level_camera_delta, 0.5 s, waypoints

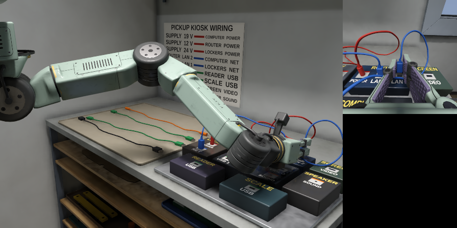R 337 315 773, 73 21 65, 67 -3 -74, 14. Base. Camera 1207, 0 28 96, 100 1 0

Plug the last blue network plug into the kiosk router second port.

R495506495499500500490 B500500500
